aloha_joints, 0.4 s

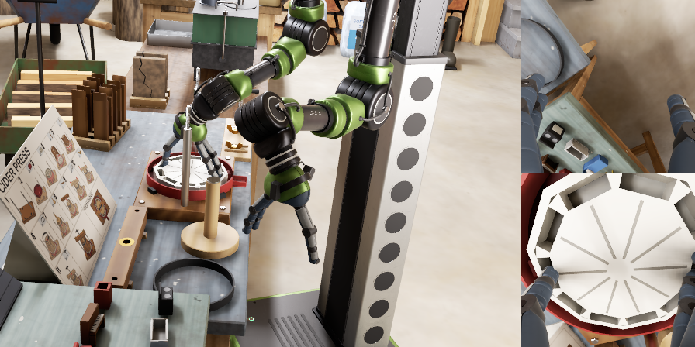R joints -29 -17 96 -43 -67 -99, 372 -149 69, 4 -3 -100, -78 63 -5, 126, tips 0 -64 148, 12 89 138, -12 90 139. L joints 29 -4 108 -41 -102 -99, 356 453 211, -1 0 -100, -50 86 0, 126, tips 0 75 145, 12 -74 147, -12 -74 147. Torso joints 738. Base. Camera 838 1478 905, -34 -83 -44, -93 35 8
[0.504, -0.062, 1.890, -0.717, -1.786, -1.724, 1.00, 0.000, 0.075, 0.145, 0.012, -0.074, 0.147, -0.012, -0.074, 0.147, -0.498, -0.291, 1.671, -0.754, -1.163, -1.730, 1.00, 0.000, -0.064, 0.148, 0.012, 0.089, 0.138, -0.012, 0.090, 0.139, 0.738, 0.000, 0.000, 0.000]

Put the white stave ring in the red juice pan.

[0.507, -0.064, 1.893, -0.716, -1.784, -1.726, 1.00, 0.000, 0.075, 0.145, 0.012, -0.074, 0.147, -0.012, -0.074, 0.147, -0.482, -0.295, 1.687, -0.679, -1.171, -1.781, 0.96, 0.000, -0.053, 0.147, 0.012, 0.085, 0.139, -0.012, 0.087, 0.138, 0.738, 0.000, 0.000, 0.000]
